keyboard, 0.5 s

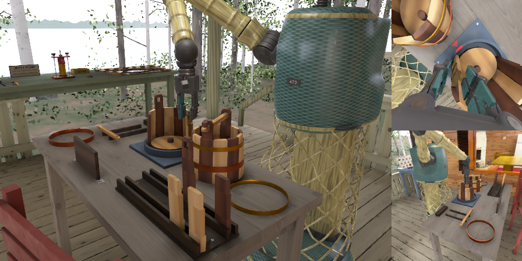R -28 324 1161, 3 100 -1, -93 3 36, 34. Base. Camera 1271, 0 32 95, 100 -1 0

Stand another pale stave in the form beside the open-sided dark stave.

> a1 r54 s30 q3
